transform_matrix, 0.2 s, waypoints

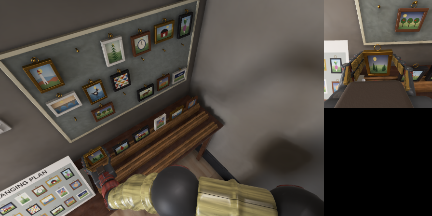R 737 350 219, 96 -1 -27, -1 -100 1, 89. Base. Camera 257 293 1037, 49 -39 -78, -62 -79 1
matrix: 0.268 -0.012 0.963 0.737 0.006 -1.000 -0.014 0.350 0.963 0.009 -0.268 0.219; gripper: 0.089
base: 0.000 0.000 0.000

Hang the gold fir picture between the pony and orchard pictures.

matrix: 0.267 -0.017 0.964 0.746 0.004 -1.000 -0.019 0.327 0.964 0.009 -0.267 0.268; gripper: 0.078
